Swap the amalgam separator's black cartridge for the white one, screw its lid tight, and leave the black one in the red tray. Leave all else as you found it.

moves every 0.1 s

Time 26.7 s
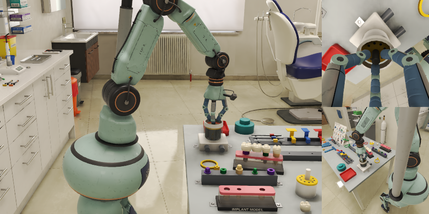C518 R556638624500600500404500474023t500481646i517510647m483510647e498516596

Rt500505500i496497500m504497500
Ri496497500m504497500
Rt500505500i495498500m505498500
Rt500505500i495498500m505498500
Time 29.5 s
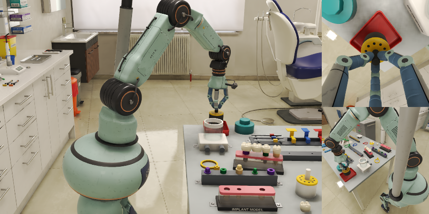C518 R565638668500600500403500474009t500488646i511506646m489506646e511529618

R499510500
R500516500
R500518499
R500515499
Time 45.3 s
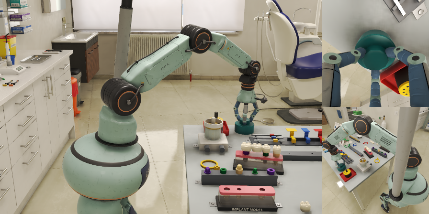C518 R599654668500600500403500474042t500472646i525515646m474515646e533555625

R500486500
R500472500
R500460500
R500453500
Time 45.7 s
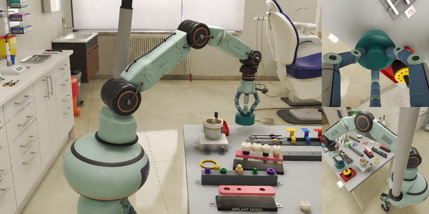C518 R599641668500600500403500474042t500472646i525515646m474515646e531550624

R497453497
R490457489
R481462480
R473470472
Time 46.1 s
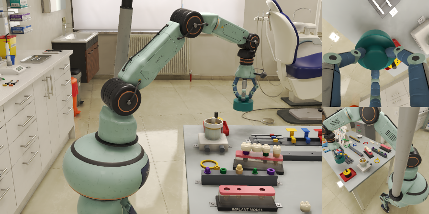C518 R593623662500600500403500474042t500472646i525515646m474515646e524539618

R469477468
R466482465
R464487463
R463492462
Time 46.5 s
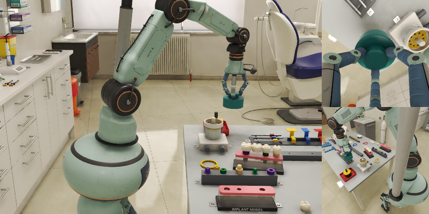C518 R578616646501600500403501474042t500472646i525515646m474515646e510524606

R464496463
R464501463
R464505463
R467512467
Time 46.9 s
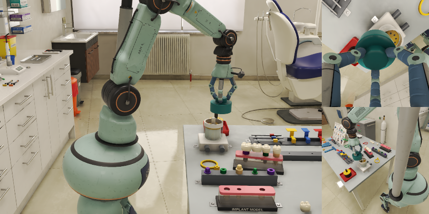C518 R564617632501600500403501474042t500472646i525515646m474515646e495515596

R473517472
R484517483
R493514492
R498508498
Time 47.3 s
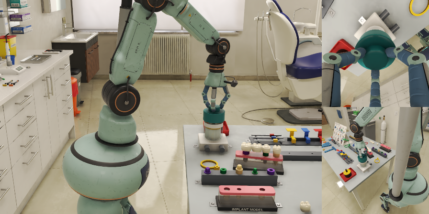C518 R556624624500600500403500474042t500472646i525515646m474515646e491513593

hold
hold
hold
R501501501
R501503501
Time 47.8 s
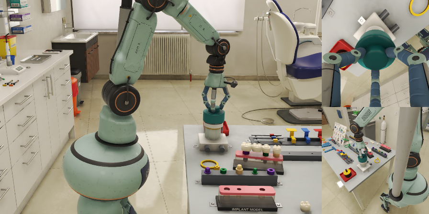C518 R556625624500600500403500474042t500472646i525515646m474515646e491513593

R501504501
R500504500i471481482
R500505500
R500505500
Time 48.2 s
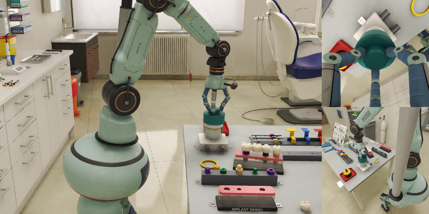C518 R556627624500600500403500474042t500472646i525514646m475515646e492514593

R500503500
hold
hold
R501501501500505500500
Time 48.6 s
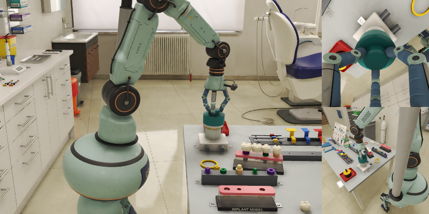C518 R556627624500600500403500474042t500472646i525515646m475515646e493514593

R501501501500512500500
R500501500500522500500
R500501500500533500500
R501501500500542500500
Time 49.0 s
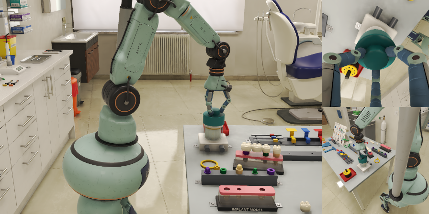C518 R556627624500600500401500514042t500472646i526514646m476516646e493514593

R501501500500549500500i469483483
R500501501499552500500
R500501501499553500500
R501501501500552500500
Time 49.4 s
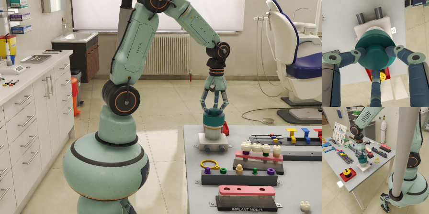C518 R556628624500600500439500579042t500472646i526514646m476516646e493514594

R501501500500552499500i468484482m527481483
R500501501499551499500
R501501501499552500500
R501501501500552500500
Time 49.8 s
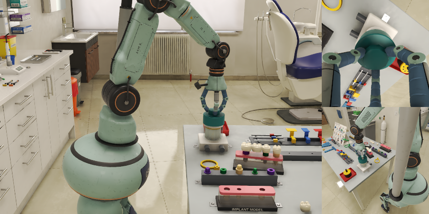C518 R556628624500600500502500600042t500471646i526513646m476515645e493514594

R501501501500552500500
R501501501500552500500
R501501501500551500500
R501501501499551499500i468486483
